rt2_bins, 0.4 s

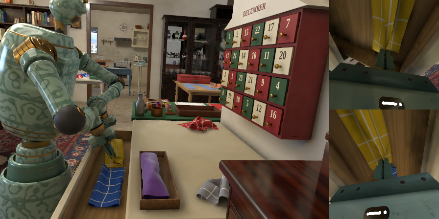R 395 -140 672, 48 1 -88, 88 1 48, 4. L 367 109 672, 40 17 -90, -92 8 -39, 3. Base. Camera 494 -1159 1118, 12 97 -21, 99 -11 6

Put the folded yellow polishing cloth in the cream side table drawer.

0 122 128 117 127 148 129 255 124 127 117 118 153 131 243 128 128 128
